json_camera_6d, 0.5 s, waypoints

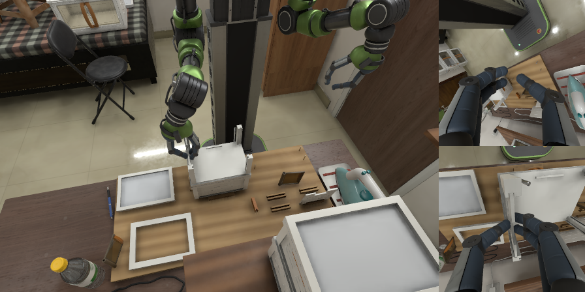R -101 26 765, 19 66 73, 96 -28 0, 1, tips 0 -10 144, 12 8 147, -12 8 147. L 384 -215 802, -48 42 77, 76 64 13, 15, tips 0 16 146, 12 -15 146, -12 -15 146. Base. Camera 842, -1 -60 -80
{"right": {"position": [-0.101, 0.026, 0.765], "rotation": [-0.201, -0.698, 0.687, 0.961, -0.277, 0.001], "gripper": 0.001, "thumb": [0.000, -0.010, 0.144], "index": [0.012, 0.008, 0.147], "middle": [-0.012, 0.008, 0.147]}, "left": {"position": [0.384, -0.215, 0.802], "rotation": [0.440, -0.646, 0.624, 0.758, 0.639, 0.127], "gripper": 0.015, "thumb": [0.000, 0.016, 0.146], "index": [0.012, -0.015, 0.146], "middle": [-0.012, -0.015, 0.146]}, "base": [0.000, 0.000, 0.000]}

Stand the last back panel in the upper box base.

{"right": {"position": [-0.100, 0.027, 0.766], "rotation": [-0.201, -0.695, 0.690, 0.959, -0.282, -0.004], "gripper": 0.009, "thumb": [0.000, -0.013, 0.145], "index": [0.012, 0.013, 0.146], "middle": [-0.012, 0.013, 0.147]}, "left": {"position": [0.384, -0.214, 0.801], "rotation": [0.440, -0.646, 0.624, 0.758, 0.640, 0.128], "gripper": 0.015, "thumb": [0.000, 0.016, 0.146], "index": [0.012, -0.016, 0.147], "middle": [-0.012, -0.015, 0.147]}, "base": [0.000, 0.000, 0.000]}
